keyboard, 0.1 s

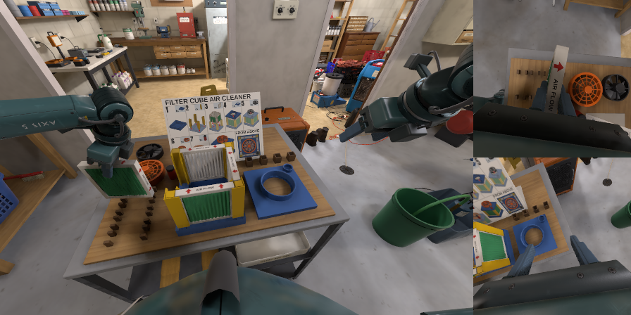R 292 221 328, -3 84 55, 100 -1 6, 70. L -355 337 331, -46 89 -1, -4 0 100, 20. Base. Head -4 41. Camera 549, 0 66 75, 100 0 0

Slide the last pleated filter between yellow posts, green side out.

L> d5 r12 e4 x2
